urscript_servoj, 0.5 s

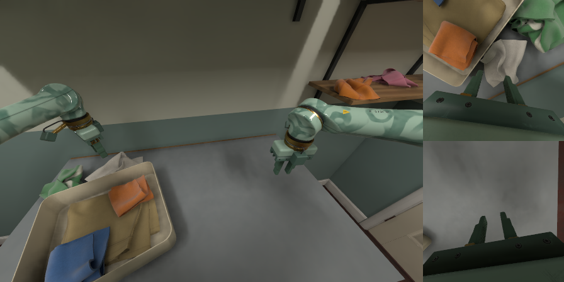R joints 109 50 -108 109 -115 95 24, 461 -243 167, 0 0 -100, 8 -100 0, 30. L joints 92 57 -83 75 124 -113 19, 542 428 178, 0 0 -100, 58 82 0, 46. Torso joints 331. Base. Head 0 40. Camera 154 0 557, 77 0 -64, 0 -100 0
servoj([1.9042, 0.8797, -1.8853, 1.9027, -1.9985, 1.6611, 0.4187]) # right
rq_move(184) # right
servoj([1.6105, 0.9955, -1.4467, 1.3077, 2.1605, -1.9664, 0.3357]) # left
rq_move(147) # left
set_torso([0.331])
set_base([0.000, 0.000, 0.0000])
set_head([0.0010, 0.6983])

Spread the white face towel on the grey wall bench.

servoj([1.5882, 0.8782, -1.4138, 1.1958, 2.1076, -2.0217, 0.0251]) # left
set_base([0.000, 0.000, 0.0001])
